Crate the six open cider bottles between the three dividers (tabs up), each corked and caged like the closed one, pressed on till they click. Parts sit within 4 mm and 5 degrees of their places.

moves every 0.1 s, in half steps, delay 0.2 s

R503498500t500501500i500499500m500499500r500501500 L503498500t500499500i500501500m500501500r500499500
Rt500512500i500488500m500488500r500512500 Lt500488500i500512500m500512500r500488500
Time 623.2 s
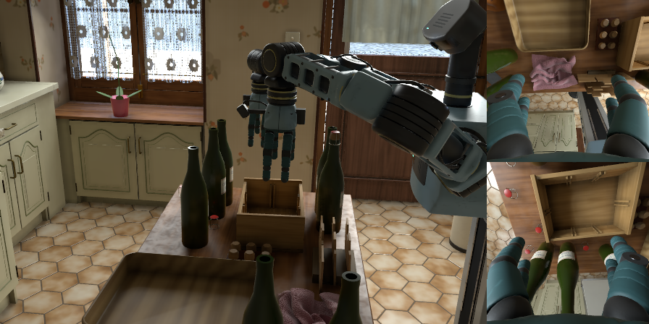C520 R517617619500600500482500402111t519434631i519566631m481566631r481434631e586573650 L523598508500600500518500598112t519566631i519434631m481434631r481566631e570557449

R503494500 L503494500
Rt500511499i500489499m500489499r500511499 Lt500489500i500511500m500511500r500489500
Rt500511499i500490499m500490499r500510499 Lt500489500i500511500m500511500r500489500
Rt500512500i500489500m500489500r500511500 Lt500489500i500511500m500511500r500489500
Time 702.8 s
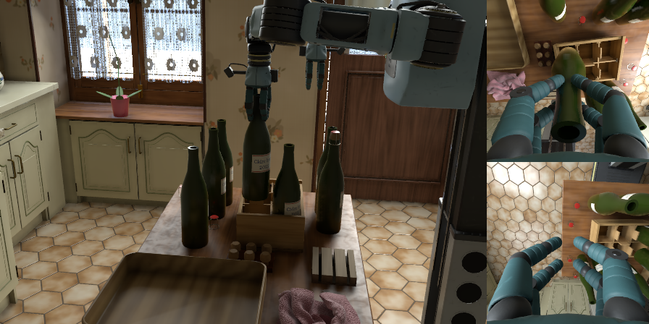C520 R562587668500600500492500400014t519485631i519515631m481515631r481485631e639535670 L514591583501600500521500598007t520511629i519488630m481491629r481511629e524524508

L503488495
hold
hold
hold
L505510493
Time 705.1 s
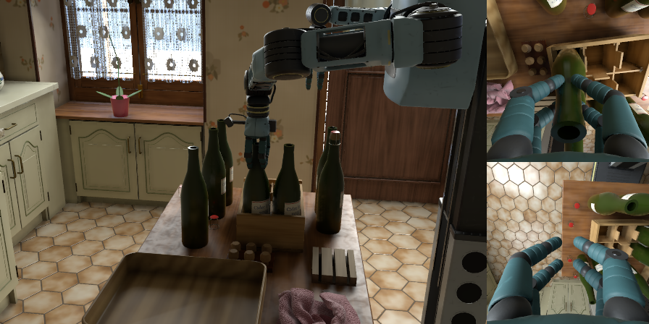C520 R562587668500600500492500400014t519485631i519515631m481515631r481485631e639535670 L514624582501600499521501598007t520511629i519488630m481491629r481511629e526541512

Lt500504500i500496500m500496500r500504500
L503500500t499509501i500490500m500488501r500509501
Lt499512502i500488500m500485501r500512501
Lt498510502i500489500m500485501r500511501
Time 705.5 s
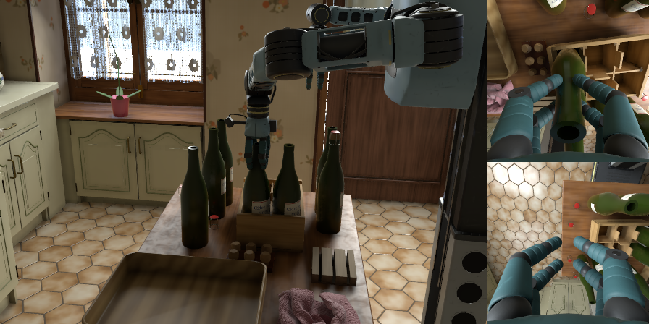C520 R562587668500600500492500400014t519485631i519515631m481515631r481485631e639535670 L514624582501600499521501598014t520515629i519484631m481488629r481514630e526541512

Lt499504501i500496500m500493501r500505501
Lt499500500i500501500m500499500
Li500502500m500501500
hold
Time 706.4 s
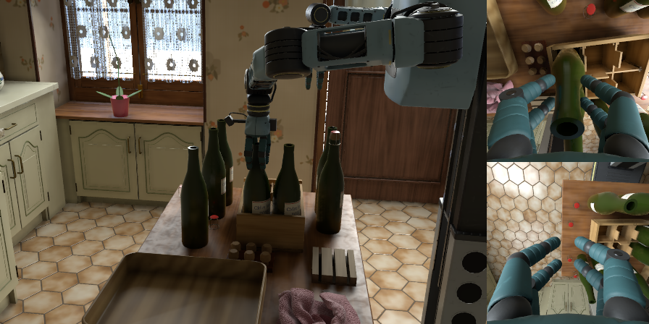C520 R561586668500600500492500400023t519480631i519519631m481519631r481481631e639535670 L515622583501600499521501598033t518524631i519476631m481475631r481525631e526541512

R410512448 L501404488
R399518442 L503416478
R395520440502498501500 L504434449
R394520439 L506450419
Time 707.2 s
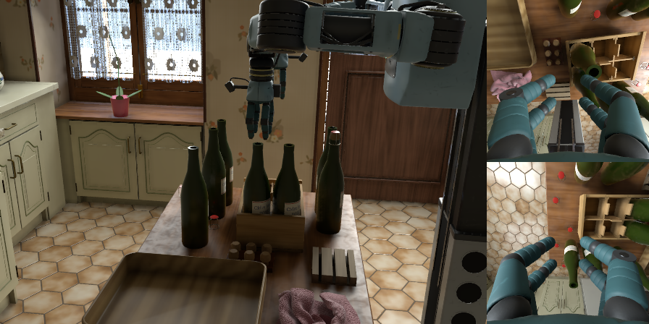C520 R528591650501600500494500400032t519476631i519524631m481524631r481476631e603528675 L515598568500600500521500598033t518524631i519476631m481475631r481525631e522526495

R393520441500498503500 L511488368498500499500
R393522441 L511488368
R393522441500498503500 L511488368
R394522442 L511490368
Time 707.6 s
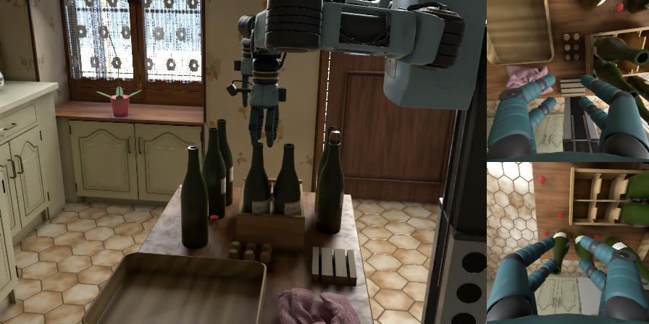C520 R508595640501600500495500400032t519476631i519524631m481524631r481476631e581526669 L517595544500600500521500598033t518524631i519476631m481475631r481525631e525522473

R400524444500496503500 L511490368
R413530450 L511490368498500499500e585504388
R437536465 L513490369
R461538479 L513488369
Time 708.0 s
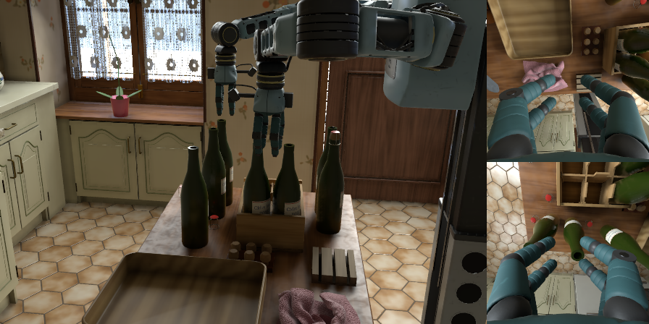C520 R488600629502600500497500400032t519476631i519524631m481524631r481476631e559530651 L518593518500600500521500598033t518524631i519476631m481475631r481525631e539523446

R481526492 L513488372
L513488372
R502502501 L511488370
L511490370
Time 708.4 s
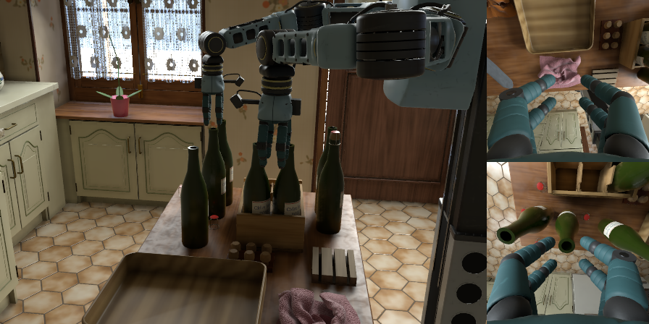C520 R482605625501600500497500400032t519476631i519524631m481524631r481476631e555533645 L520591498500600501521499598033t518524631i519476631m481475631r481525631e554526433

L510490369
L511490370497500500500
L511490375e593536490
L511490385e577530496
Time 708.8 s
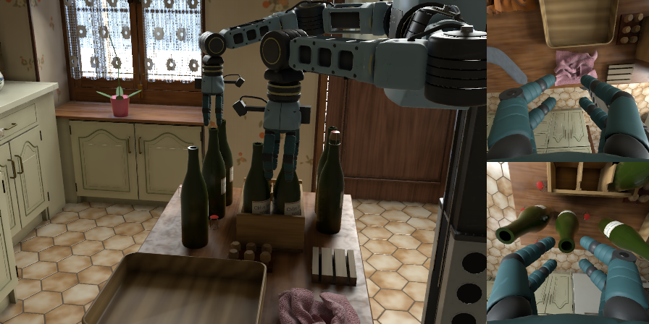C520 R482605625501600500497500400032t519476631i519524631m481524631r481476631e554533645 L521589475500600501521499598033t518524631i519476631m481475631r481525631e576532424

L510492407
L508494430498500499500
L505496459
L503498482
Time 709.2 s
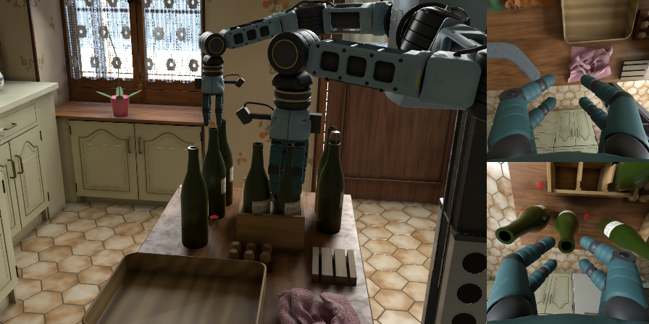C520 R482605625500600500497500400032t519476631i519524631m481524631r481476631e554534645 L523587454500600501521499598033t518524631i519476631m481475631r481525631e593538423

hold
hold
hold
hold
hold
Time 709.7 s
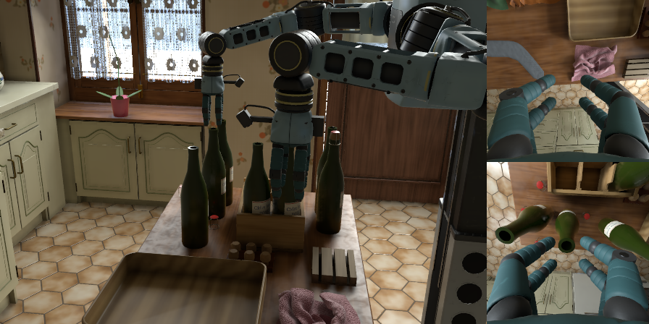C520 R482605625500600500497500400032t519476631i519524631m481524631r481476631e554534645 L523587452500600500521500598033t518524631i519476631m481475631r481525631e594538423

L502500504
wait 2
L503498502
L503498502
hold
R503502502
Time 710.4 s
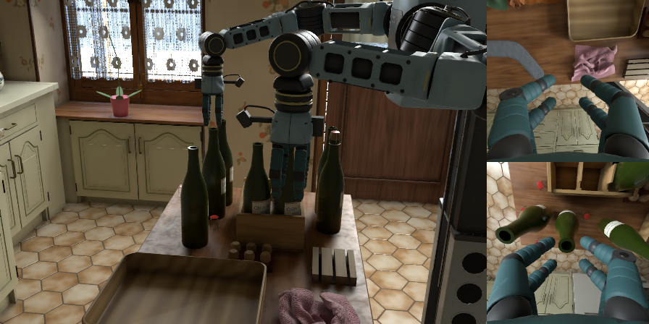C520 R482605625500600500497500400032t519476631i519524631m481524631r481476631e554534645 L523587452500600500521500598033t518524631i519476631m481475631r481525631e594538423

R503520502
R502544504
R502568504499500502500
R502584504e491538479
R503580502
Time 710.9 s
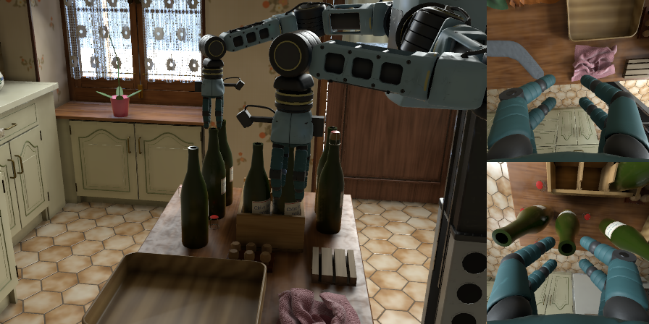C520 R482609626501600500497500400032t519476631i519524631m481524631r481476631e554535645 L523587452500600500521500598033t518524631i519476631m481475631r481525631e594538423

R503566502
R504546501
R504528501
R502514501 L503498502
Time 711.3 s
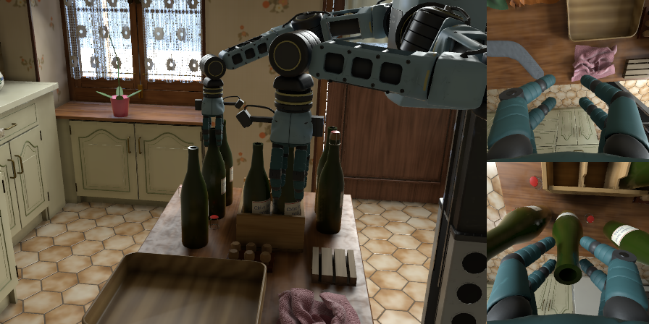C520 R482623626500600500497500400032t519476631i519524631m481524631r481476631e553542641 L523587452500600500521500598033t518524631i519476631m481475631r481525631e594538423

hold
hold
Rt500504500i500495500m500495500r500504500
hold
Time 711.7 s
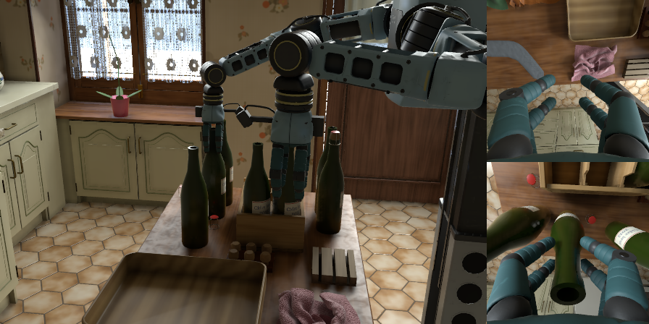C520 R482627626500600500497500400032t519476631i519524631m481524631r481476631e553544640 L523587452500600500521500598033t518524631i519476631m481475631r481525631e594538423

Rt500504500i500495500m500495500r500505500
Rt500504500i500495500m500495500r500504500
Rt500504500i500495500m500495500r500504500
Rt500504500i500495500m500495500r500504500
